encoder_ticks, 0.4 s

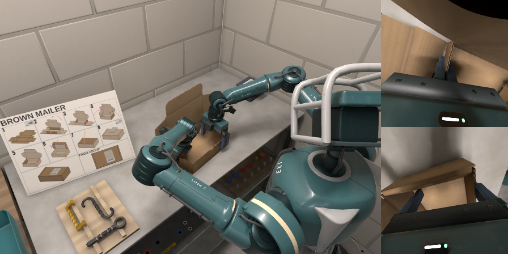R joints 107 20 -112 88 -71 73 -31, 488 -62 34, 1 4 -100, -100 -4 -1, 110. L joints 112 25 -122 96 -88 65 -96, 522 122 17, 26 7 -96, 28 -96 0, 3. Torso joints 314. Base. Camera -59 533 825, 57 -48 -67, -65 -76 0
3270,2277,771,3045,1235,2883,1698,110,3318,2329,664,3136,1050,2785,959,3,314,0,0,2048

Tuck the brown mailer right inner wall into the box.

3266,2318,777,3095,1202,2899,1503,110,3289,2327,657,3123,1049,2763,941,0,312,0,0,2048
